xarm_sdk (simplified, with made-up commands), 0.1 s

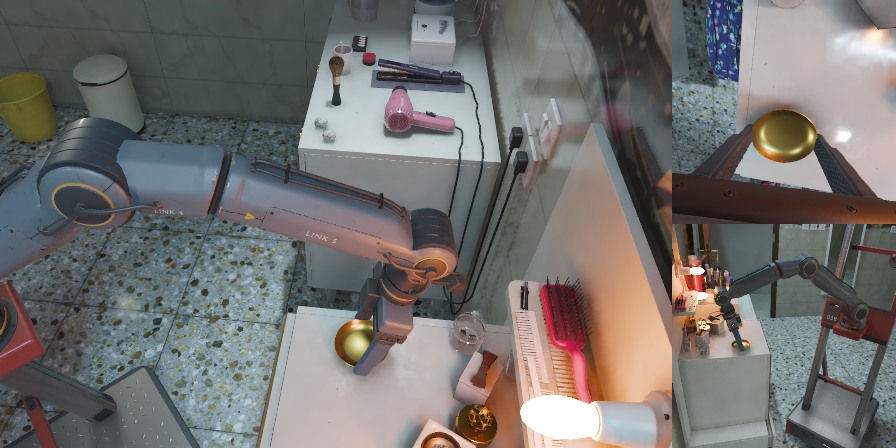R 584 -411 25, -21 18 -96, -65 -76 0, 91. Camera 258 -748 826, 42 53 -73, 78 -62 0
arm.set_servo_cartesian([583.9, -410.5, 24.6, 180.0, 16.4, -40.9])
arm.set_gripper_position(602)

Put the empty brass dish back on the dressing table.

arm.set_servo_cartesian([584.2, -410.6, 19.1, 180.0, 16.1, -40.9])
arm.set_gripper_position(518)
